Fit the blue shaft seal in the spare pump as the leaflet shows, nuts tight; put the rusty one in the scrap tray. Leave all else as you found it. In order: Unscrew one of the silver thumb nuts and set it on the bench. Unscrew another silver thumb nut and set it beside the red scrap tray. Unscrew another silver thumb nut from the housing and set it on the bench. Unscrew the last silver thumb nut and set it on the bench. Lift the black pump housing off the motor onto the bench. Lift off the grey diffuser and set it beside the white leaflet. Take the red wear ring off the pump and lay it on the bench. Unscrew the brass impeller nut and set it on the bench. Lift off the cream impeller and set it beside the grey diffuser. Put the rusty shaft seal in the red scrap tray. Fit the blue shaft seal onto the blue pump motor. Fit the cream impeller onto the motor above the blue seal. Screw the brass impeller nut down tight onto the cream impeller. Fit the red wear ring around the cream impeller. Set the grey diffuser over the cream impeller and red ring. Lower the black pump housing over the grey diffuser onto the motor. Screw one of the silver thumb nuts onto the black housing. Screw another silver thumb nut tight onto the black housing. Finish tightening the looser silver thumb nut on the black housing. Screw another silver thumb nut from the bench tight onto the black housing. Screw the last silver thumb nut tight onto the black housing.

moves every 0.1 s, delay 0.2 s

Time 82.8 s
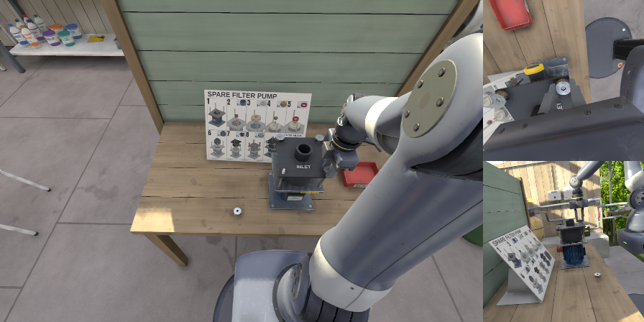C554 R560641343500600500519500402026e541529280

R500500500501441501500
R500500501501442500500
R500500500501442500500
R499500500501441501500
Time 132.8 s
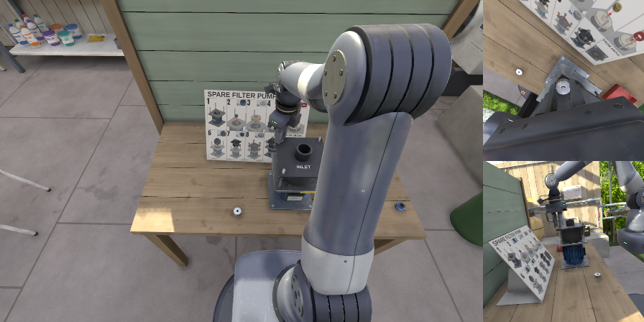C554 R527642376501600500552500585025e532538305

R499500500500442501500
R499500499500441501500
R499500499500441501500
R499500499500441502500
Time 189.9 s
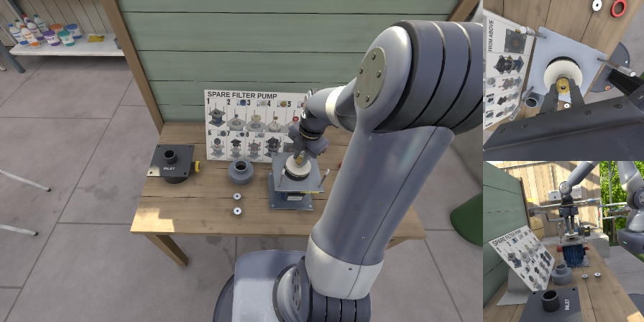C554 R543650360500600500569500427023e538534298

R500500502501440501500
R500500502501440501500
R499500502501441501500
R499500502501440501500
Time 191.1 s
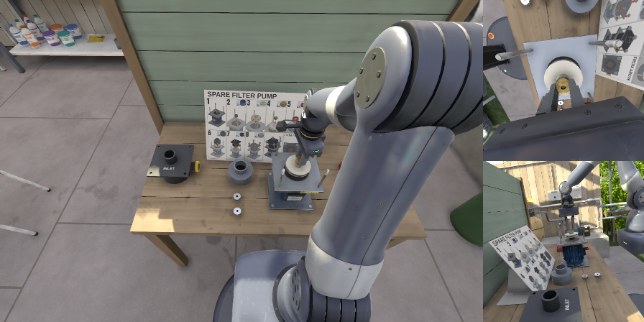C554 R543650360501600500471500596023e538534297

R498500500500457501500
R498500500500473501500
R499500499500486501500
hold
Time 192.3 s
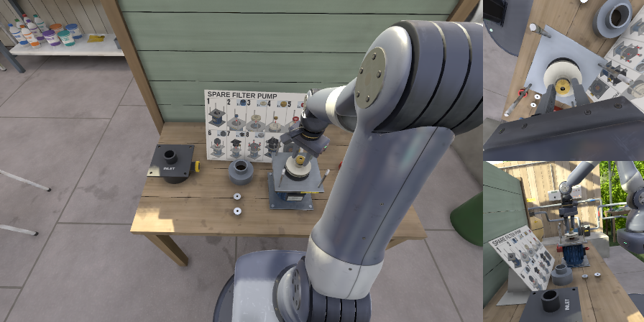C554 R543650360500600500439500579034e538534297

R501500500500558500500
R500499500500559499500
R500499499500559499500
R500500499500558500500
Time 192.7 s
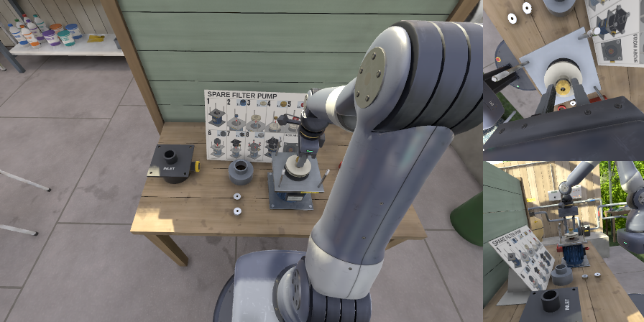C554 R543650360500600500523500597034e538534297

R501500499500559500500
R501500499499559500500
R500500500499559500500
R500499500500559500500
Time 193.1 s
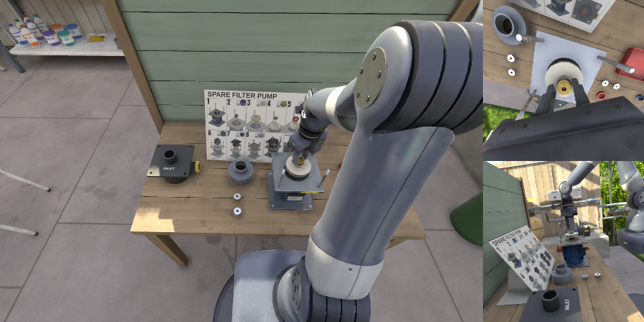C554 R543650360500600500590500543034e538534297

R500499499500558500500
R501500499500559500500
R501500500499559499500
R500499499499558499500
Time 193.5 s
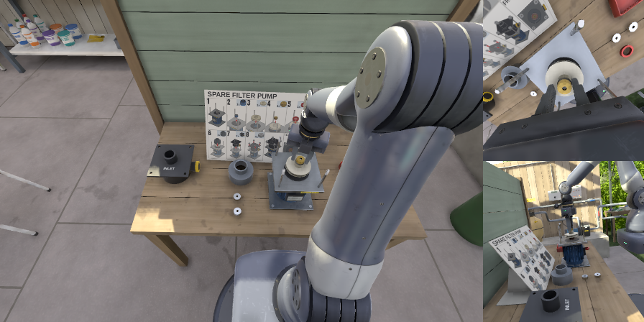C554 R543650360500600500590500457034e538534297

R500499499500558500500
R500500499500559500500
R500500500500559499500
R500500500500558499500
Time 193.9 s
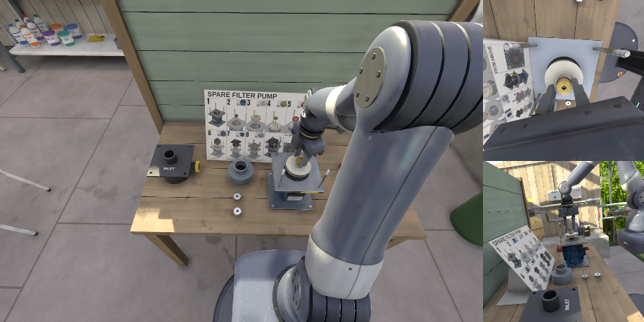C554 R543650360500600500523500403034e538534297

R501499499500558500500
R501499499500558500500
R500500500500557500500
R500500500500544500500
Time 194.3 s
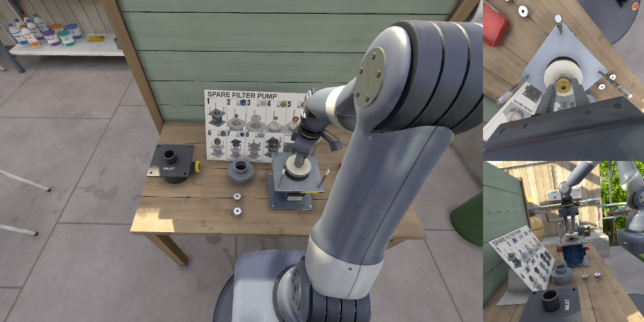C554 R543650360500600500439500421034e538534297

R500500499500527500466
R500499499500505500500
R500499499500483500500
R500499500500462500500
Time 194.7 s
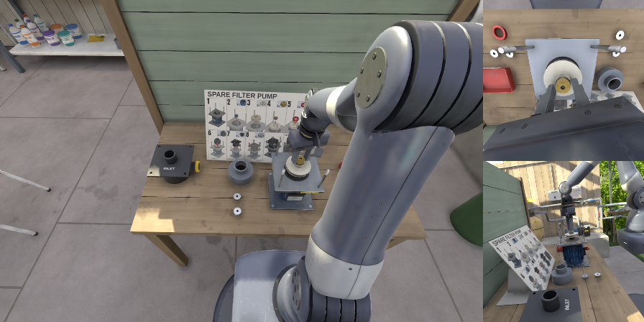C554 R543650360499600500403499475031e538534297

R500499500500448500500
R500499500500442500500
R500499500501441501500
R500499500501441501500
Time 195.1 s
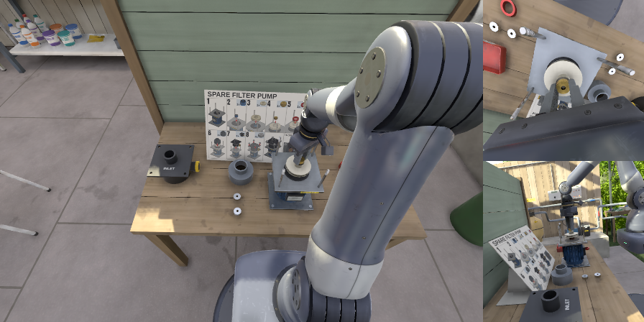C554 R543650360500600500426500432024e538534298

R500499500500441501500
R500499501500442501500
R500499501500441501500
R500499501500441501500
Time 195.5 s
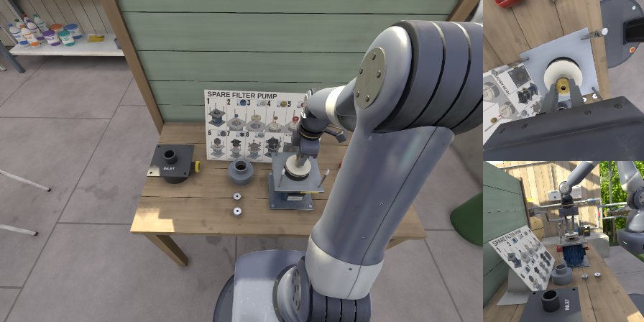C554 R543650360500600500507500400023e538534297

R500499501500442501500
R500499501500441501500
R500499502501442501500
R500499502501441502500
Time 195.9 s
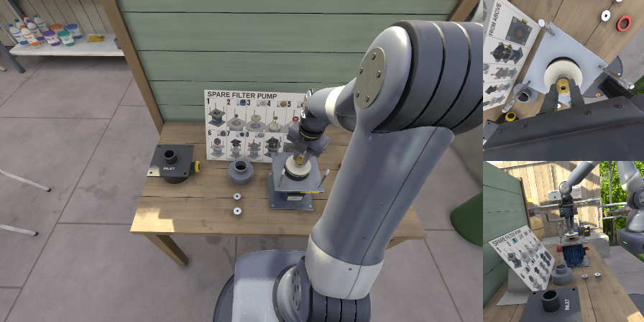C554 R543650360501600500582499443023e538534297

R499499502500441502500
R499499502501441501500
R499499502501442502500
R499499502501442502500
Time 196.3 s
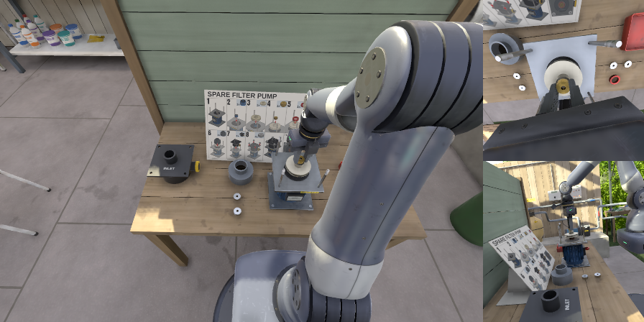C554 R543650360501600499596500529023e538534298

R499499502501442502500
R498499501501442502500
R498499501500442502500
R498499501500442501500
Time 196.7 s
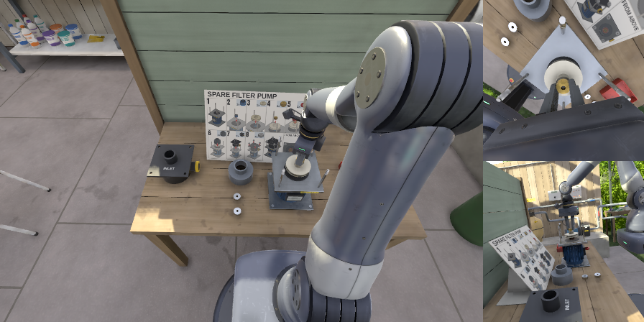C554 R543650360501600500538500593023e538534297

R498499501500442501500
R498499501500440502500
R498499500500444502500
R499499500500457501500
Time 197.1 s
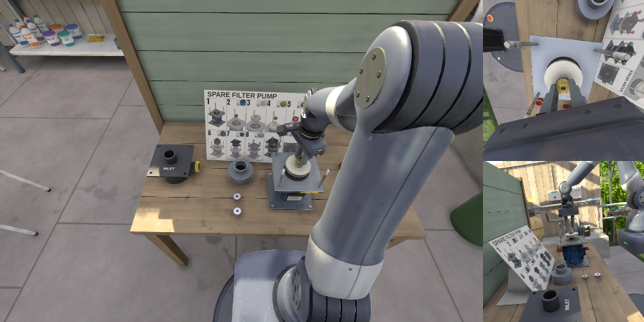C554 R543650360501600500452501588023e538534297

R499499500500471501500
R499499500500485501500
hold
hold
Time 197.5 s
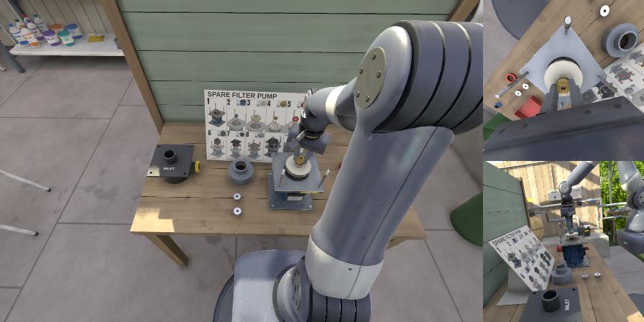C554 R543650360501600500408501539023e538534297

R500500500500500500500
hold
hold
hold
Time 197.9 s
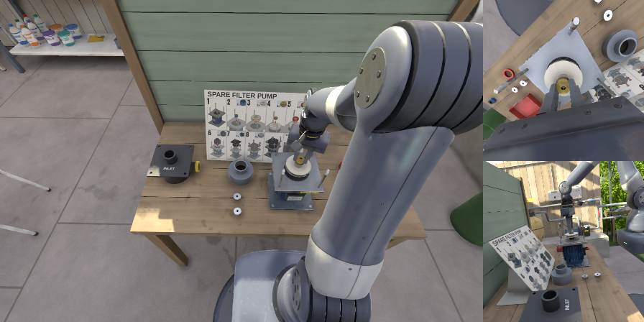C554 R543650360501600500406501535023e538534297

R499499500500511501511
R499499500500524501500
R500500499500539500500
R500500499500552500500
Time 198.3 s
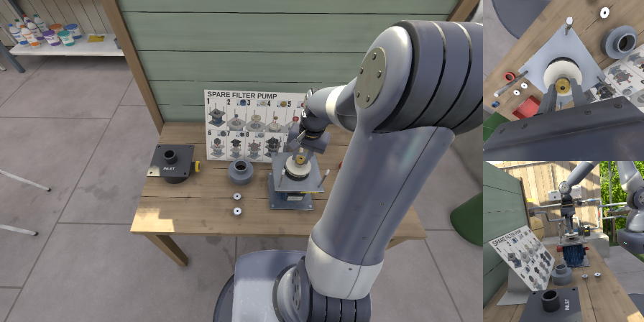C554 R543650360500600500411500545034e538534297

R500499499499558500500
R501499499499558500500
R501500499500558499500
R500500499500559499500
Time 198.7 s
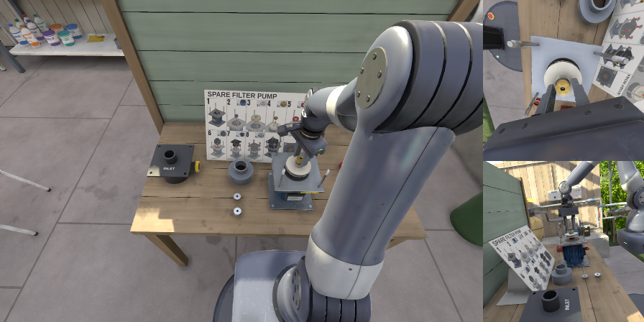C554 R543650360499600500468500595034e538534297

R500500500499559500500
R500500500499558500500
R501499499500559500500
R500499499500558499500
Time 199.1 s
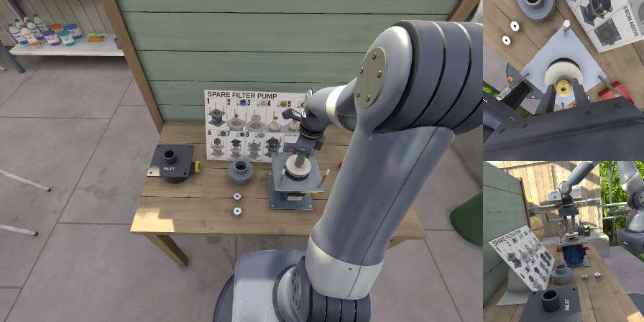C554 R543650360500600500554500584034e538534297

R500500499499558500500
R500500500499559500500
R501499500500558499500
R500499499500559499500
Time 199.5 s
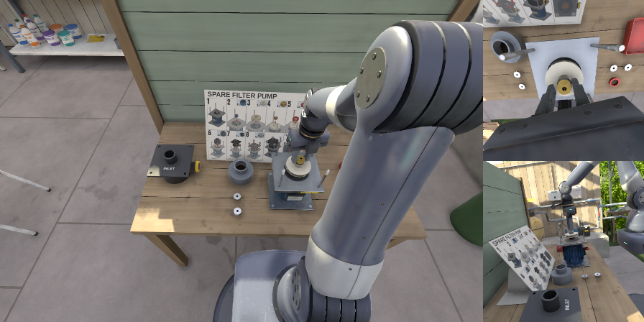C554 R543650360499600500599501511034e538534297

R500500499500559500500
R500500499500559500500
R501500500500558500500
R501499500500559500500
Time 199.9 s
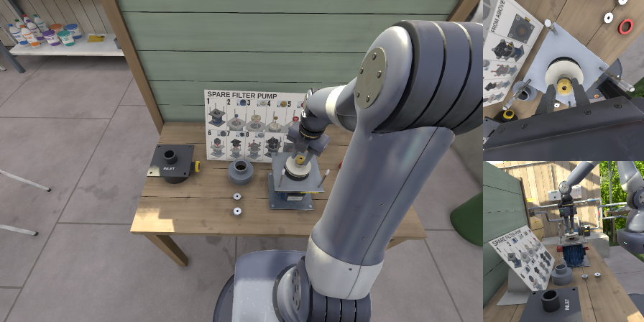C554 R543650360500600500571500430034e538534297

R500499499499559500500
R500500499499558500500
R500500500500558499500
R501499500500559499500
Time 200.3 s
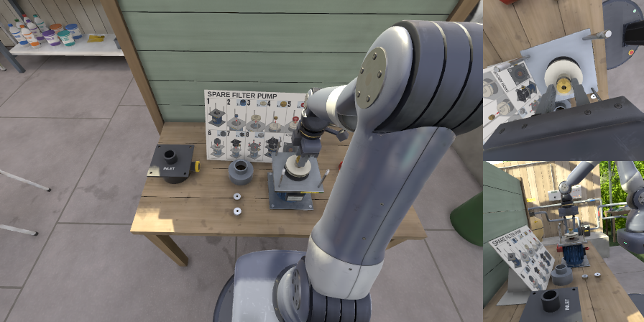C554 R543650360499600500489500401034e538534297

R500499499500559500500
R500500499500556500500
R500500499500544500500
R501500500500527500466
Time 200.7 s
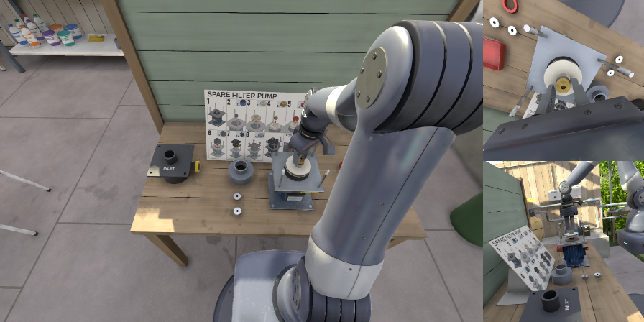C554 R543650360499600500416500446034e538534297

R501499500500505500500
R500499499500483500500
R500499499500462500500
R500499499500448500500
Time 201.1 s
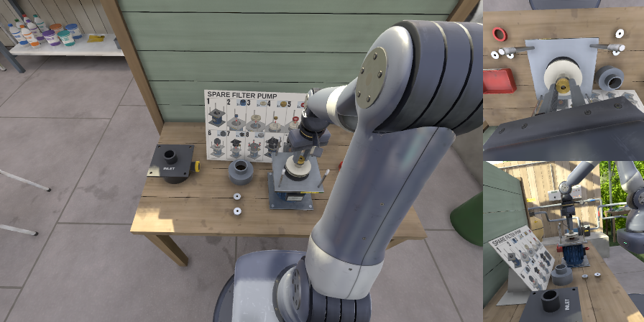C554 R543650360499600500405500470025e538534297

R500499499500442500500
R500499499501441501500
R501499500501441501500
R501499500500442500500
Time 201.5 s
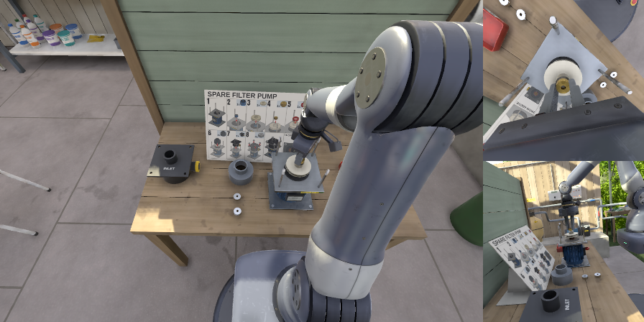C554 R543650360500600500454500411024e538534297

R501499500500441500500
R501499501501441501500
R501499501501442501500
R501499501501441500500
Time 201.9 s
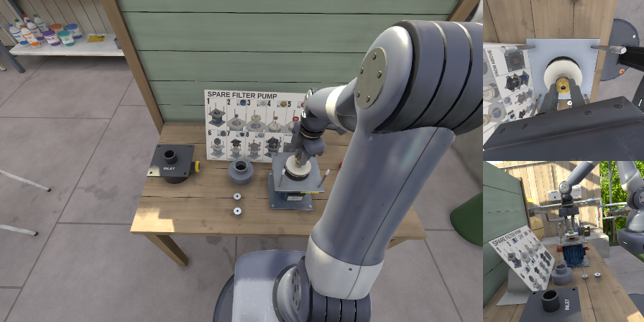C554 R543650360500600500540500408024e538534297

R500499502501441500500
R500499501501442501500
R500499501501441501500
R500499501501441501500
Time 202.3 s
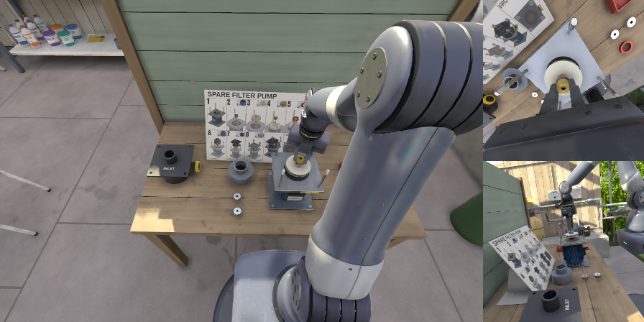C554 R543650360500600499596500473023e538534297

R499499501501442501500
R499499501501441502500
R499499501501442502500
R499499501501442502500
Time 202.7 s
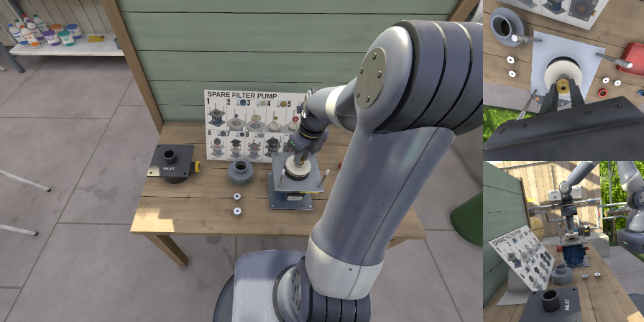C554 R543650360501600499581500558023e538534297

R499499501500441501500
R499499501500441501500
R499499501500442502500
R499499501500441502500
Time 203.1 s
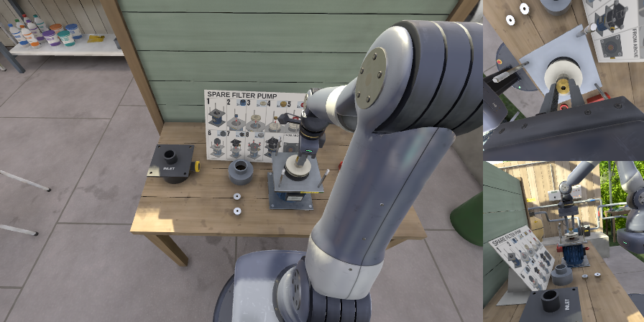C554 R543650360501600500505500600023e538534297

R499499500501442501500
R499499500501444501500
R499499500500455501500
R499499500500470501500
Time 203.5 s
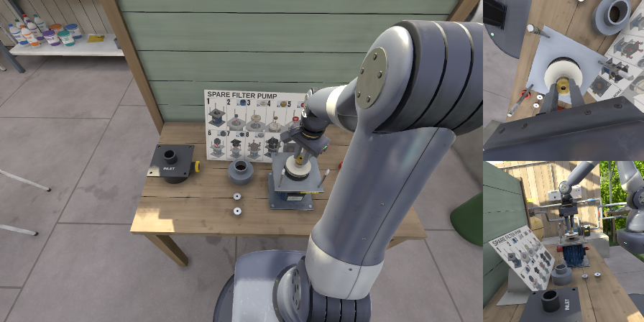C554 R543649360500600500426500568023e538534297

R499499500500485501500
hold
hold
R499499500500511501511
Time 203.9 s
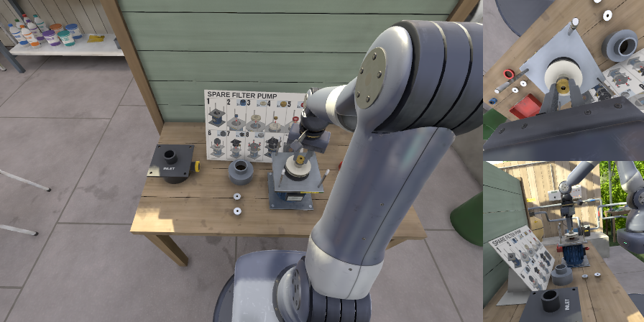C554 R543649360501600500406501535023e538534297

R499499500500523501500
R499500500500539501500
R500500499500552500500
R501500499499557500500
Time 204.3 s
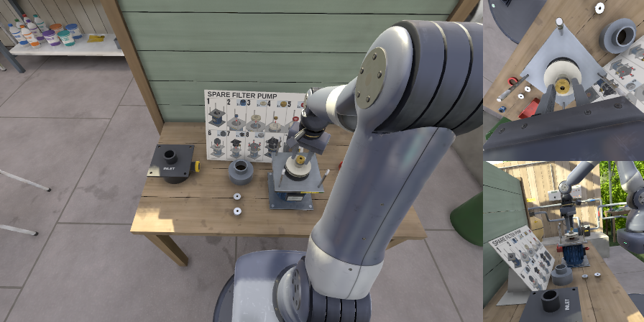C554 R543649360500600500417500556034e538534297

R501499499499559500500
R500500499500559499500
R500500499500558499500
R500499500499559500500
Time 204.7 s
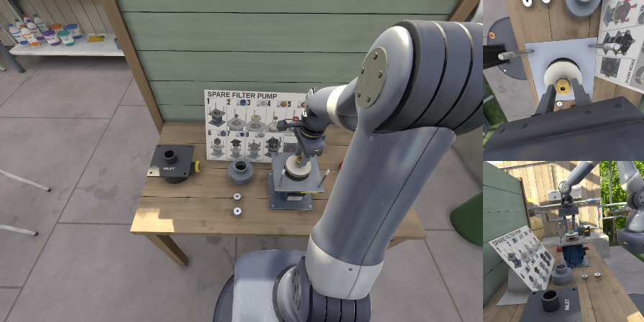C554 R543649360499600500490500599034e538534297

R501499500499559500500
R501500499500559499500
R500500499500559499500
R500499500500558500500
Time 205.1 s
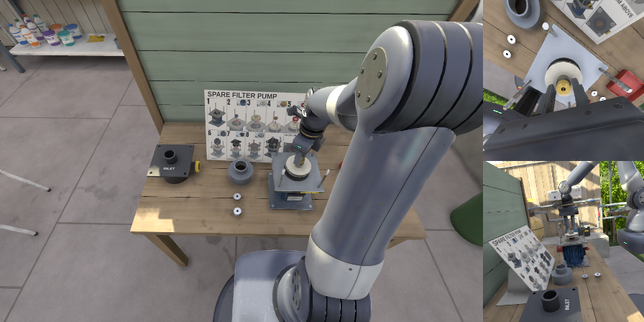C554 R543649360500600500571500570034e538534297

R500499500500558500500
R500500499499559500500
R500500499499558500500
R501500499500559500500
